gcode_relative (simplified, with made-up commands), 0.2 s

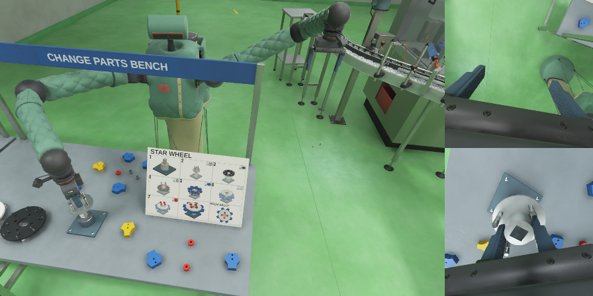R 912 -220 144, -1 0 -100, -78 -63 1, 43. L 419 739 514, 0 0 -100, 0 -100 0, 110. Base. Camera 1503 354 970, -75 -2 -66, -5 100 3

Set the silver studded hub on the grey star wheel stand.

T1 G91 G1 X4.7 Y0.4 Z-8.4 A0.1 B0.0 C0.7 S32.5
T2 G91 G1 X0.1 Y0.3 Z-0.2
M100 (base) -0.1 0.0 -0.1
